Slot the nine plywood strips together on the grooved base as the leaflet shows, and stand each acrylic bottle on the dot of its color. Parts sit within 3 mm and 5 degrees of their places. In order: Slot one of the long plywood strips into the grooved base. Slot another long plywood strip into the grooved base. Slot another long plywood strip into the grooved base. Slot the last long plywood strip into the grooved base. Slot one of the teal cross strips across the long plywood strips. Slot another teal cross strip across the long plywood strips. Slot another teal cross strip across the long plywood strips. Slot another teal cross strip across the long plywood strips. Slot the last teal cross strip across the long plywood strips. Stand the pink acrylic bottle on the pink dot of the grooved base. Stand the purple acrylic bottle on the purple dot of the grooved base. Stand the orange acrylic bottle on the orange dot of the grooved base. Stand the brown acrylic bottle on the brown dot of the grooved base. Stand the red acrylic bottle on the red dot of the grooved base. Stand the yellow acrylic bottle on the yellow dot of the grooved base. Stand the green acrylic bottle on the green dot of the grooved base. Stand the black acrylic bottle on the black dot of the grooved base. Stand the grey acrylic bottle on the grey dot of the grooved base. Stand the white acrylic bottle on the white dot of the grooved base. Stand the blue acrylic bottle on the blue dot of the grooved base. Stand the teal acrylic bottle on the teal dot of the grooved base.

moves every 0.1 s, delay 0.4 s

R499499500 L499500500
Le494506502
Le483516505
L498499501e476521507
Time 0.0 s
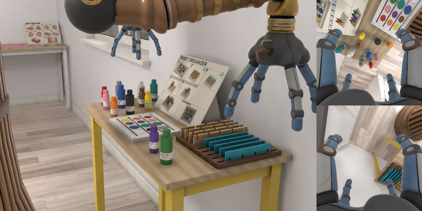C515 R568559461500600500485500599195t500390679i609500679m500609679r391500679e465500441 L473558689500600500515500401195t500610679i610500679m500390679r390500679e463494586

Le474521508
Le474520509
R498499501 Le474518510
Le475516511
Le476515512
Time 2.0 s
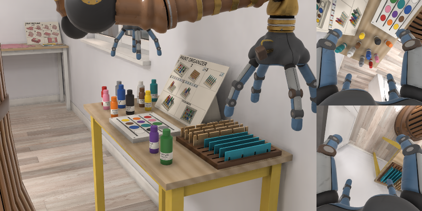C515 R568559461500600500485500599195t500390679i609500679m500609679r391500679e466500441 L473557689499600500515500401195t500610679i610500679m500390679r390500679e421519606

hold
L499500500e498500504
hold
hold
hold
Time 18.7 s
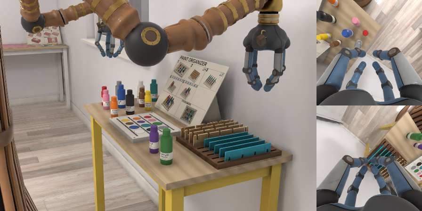C515 R579559524500600500464500593020t500480679i520500679m500520679r480499679e491524479 L435565735490599495405489469037t500528679i528500679m500472679r472500679e351522693

R499500499
hold
hold
hold
R495502508500503500500
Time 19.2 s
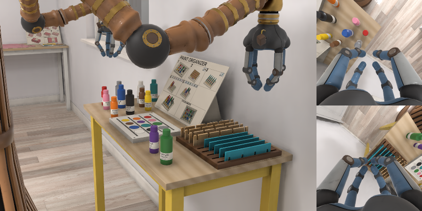C515 R579558524500600500464500593020t500480679i520500679m500520679r480499679e492525479 L435565735490599495405489469037t500528679i528500679m500472679r472500679e351522695

R490505519500506500500e500504508
R484508530500508500500e498506512
R480510537500510500500e496508518
R478512542500512500500e494510523
R478514543500512500500e494511524
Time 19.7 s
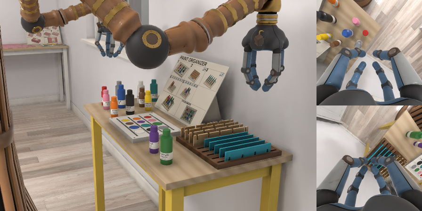C515 R578559527500600500467500594020t500480679i520500679m500520679r480499679e492525480 L435565735491599495405489469037t500528679i528500679m500472679r472500679e351522695

R479515542500512500500e493510524
R479518541500512500500
R479520539500511500500
R479521538501511500500
R480523538501511499500
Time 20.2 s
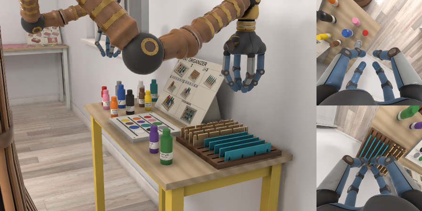C515 R567566549500600500487500599020t500480679i520500679m500520679r480499679e489531489 L435565735491599495405489469037t500528679i528500679m500472679r472500679e351522695

R481525537500510499500
R481527536500510500500
R482529535501510500500
R482530534501509499500
R483531532501509499500
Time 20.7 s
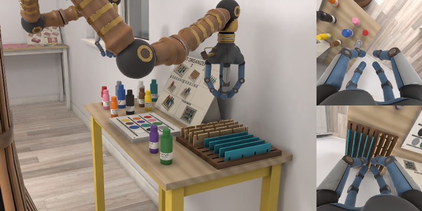C515 R557578571500600499509501600020t500480679i520500679m500520679r480499679e483536502 L435565735490599495405489469037t500528679i528500679m500472679r472500679e351522695

R484533530501509500500
R486533527501508500500
R490527517501505499500
R495520508501502499500
R498510501
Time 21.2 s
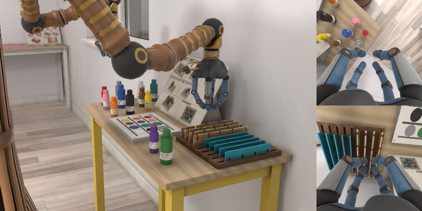C515 R547595591500600499527501596020t500480679i520500679m500520679r480499679e479539513 L435565735490599495405489469037t500528679i528500679m500472679r472500679e351522695

hold
R500499498
hold
hold
hold
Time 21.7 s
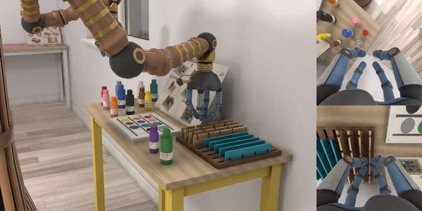C515 R544606598500600499533501594020t500480679i520500679m500520679r480499679e476540519 L435565735491599495405489469037t500528679i528500679m500472679r472500679e351522695

hold
R500499499
Re505496500
hold
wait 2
R497510499500501500500
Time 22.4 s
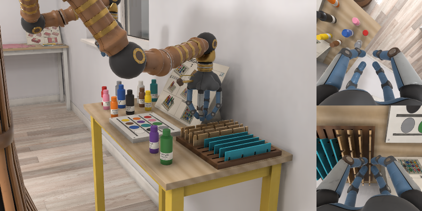C515 R544606598500600500533500594020t500480679i520500679m500520679r480499679e476540518 L435565735491599495405489469037t500528679i528500679m500472679r472500679e351522695

R495520500
R496521499
R499517499
R499510498
hold
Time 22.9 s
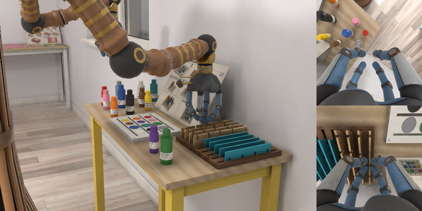C515 R543610598500600500534500594020t500480679i520500679m500520679r480499679e476539518 L435565735491599495405489469037t500528679i528500679m500472679r472500679e351522695

hold
hold
Rt500502500i498500500m500497500r502501500
R500499499t500505500i496500500m500495500r504501500
Ri496500500m500495500r504500500
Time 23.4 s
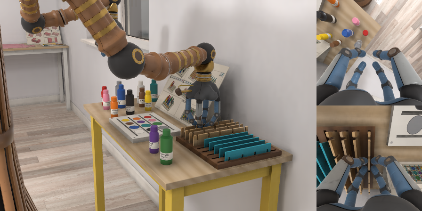C515 R543616598500600500534500594020t500480679i520500679m500520679r480499679e475540519 L435565735491599495405489469037t500528679i528500679m500472679r472500679e351522695

Rt500505500i495500500m500494500r505500500
Rt500499500i495500500m500499499r505500500
Rt500501500i499500500m499498499r501500500
Rt500506497i493499496m499491495r507500496
Rt500512494i487499491m499484491r514501491
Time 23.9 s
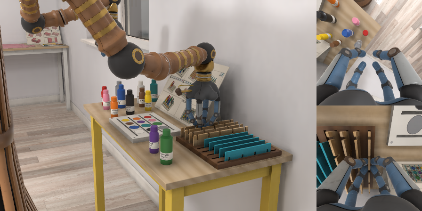C515 R543616598500600500534500594013t500484679i517500679m500516680r483500679e475540519 L435565735491599495405489469037t500528679i528500679m500472679r472500679e351522695

R499498499t500514492i481499488m499479488r519501488
R499489499i483498489m498481489r516502490
R497481500500502499500r514503491
R490481504500509499500i484497490
R481484509500516499500
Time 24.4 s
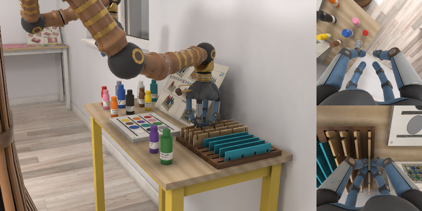C515 R543616598500600500534500594008t500486678i514502678m502513678r487498678e475540519 L435565735491599495405489469037t500528679i528500679m500472679r472500679e351522695

R474487515500523498500
R468489519500528498500
R466492522500530498500i484496490m497483490r514505492
R467493523500531497500
R469495525501531498500
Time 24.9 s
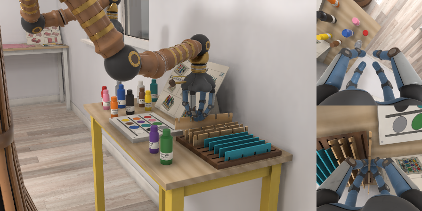C515 R538607602502600500550499587007t500487678i513502677m502513678r488498677e472542519 L435565735490599495405489469037t500528679i528500679m500472679r472500679e351522695

R470497527502531498500
R471499528501531498500i484495490r514506492
R472500529501531497500e497496520
R473500531502531497500
R474501532503530497500
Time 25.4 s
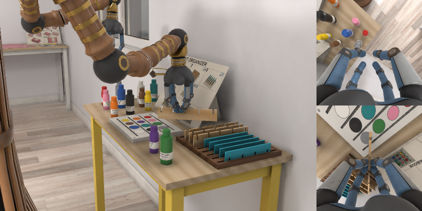C515 R522604614505600499587497550007t500487678i513502677m502513678r488498677e463545526 L435565735491599495405489469037t500528679i528500679m500472679r472500679e351522695

R476502531503528497500i484494490m496483490
R480504526503525497500
R486508516502516498500
R493510507501507499500t501512493i484493490r513507492
R498506501501503500500
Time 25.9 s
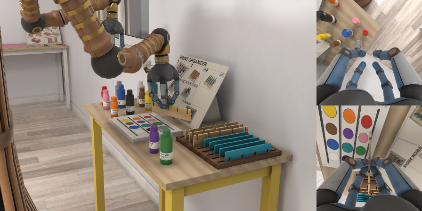C515 R506605633509600497599491488007t500487678i513502678m502513678r488498677e460543537 L435565735490599495405489469037t500528679i528500679m500472679r472500679e351522695

hold
hold
hold
R496503502501498499500t501512493i484492490m495483490r513508492
R494507504501497499500
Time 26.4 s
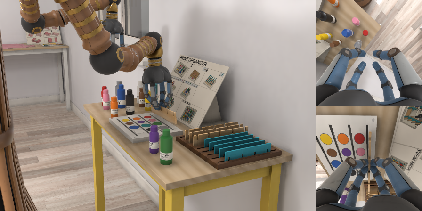C515 R501609640510599496594489466007t500487678i513501678m502513678r488498677e458542544 L435565735491599495405489469037t500528679i528500679m500472679r472500679e351522695

R495507502500498499500
R498505500
R498503500
R497501501
R497500501t501512493i484491490m494483490r513509492
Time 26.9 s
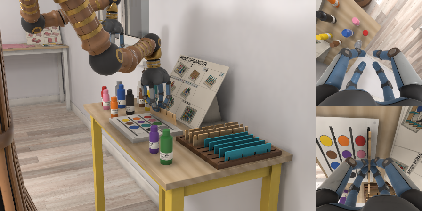C515 R500611641511599497594489469007t500487678i513501678m502513678r488499677e457542544 L435565735491599495405489469037t500528679i528500679m500472679r472500679e351522695

R497500501
R497500502499500502500
R498500502499500503500
R501502501500500505500t501512493i484490490r513510492
R502504500501500507500
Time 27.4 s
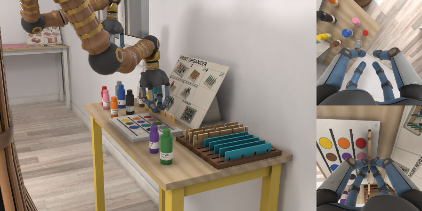C515 R499613642511599497594488469007t500487678i513501678m502513678r488499677e457542545 L435565735491599495405489469037t500528679i528500679m500472679r472500679e351522695

R502504499502500505500t501512493
R501503498503500503500t501512492m494482489
R500503498503500502500t501512492
R501501498t501512492i484489489
R500500498t501512493r513510492
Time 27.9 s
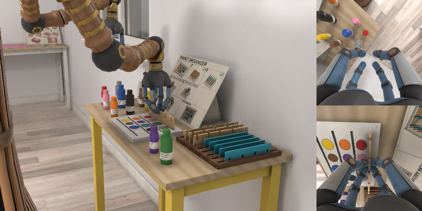C515 R499614643503600497595496469007t500487678i513501677m501513678r487499677e459540547 L435565735491599495405489469037t500528679i528500679m500472679r472500679e351522695

Rt501512493
Rt501512493i484489490r513511492
Rt501512493
Rt501509495i488496493m496487492r510508494
R499500499t500503498i496497497m498495497r503503498
